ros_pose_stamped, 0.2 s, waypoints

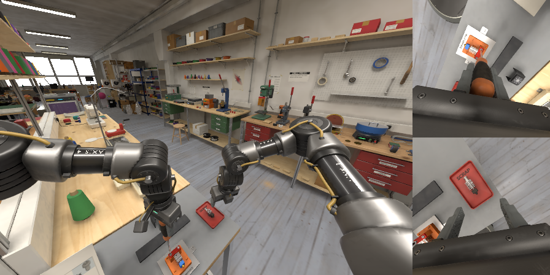R 541 -264 147, 31 0 -95, 0 -100 0, 70. L 461 -17 210, 0 0 -100, 78 63 0, 29. Base. Camera 136 -34 673, 85 -33 -40, -36 -93 0
right_pose: {position: {x: 0.5412, y: -0.2637, z: 0.1469}, orientation: {x: 0.988, y: -0.002, z: 0.156, w: 0.002}}
right_gripper: {position: 0.0698}
left_pose: {position: {x: 0.4608, y: -0.0175, z: 0.2100}, orientation: {x: -0.432, y: -0.902, z: -0.001, w: 0.001}}
left_gripper: {position: 0.0289}
base: {forward: 0.0000, left: 0.0000, turn_left: 0.000}

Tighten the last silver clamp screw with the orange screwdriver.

right_pose: {position: {x: 0.5415, y: -0.2633, z: 0.1467}, orientation: {x: 0.988, y: -0.002, z: 0.156, w: 0.002}}
left_pose: {position: {x: 0.4615, y: -0.0175, z: 0.2054}, orientation: {x: -0.515, y: -0.857, z: 0.001, w: 0.000}}
left_gripper: {position: 0.0000}
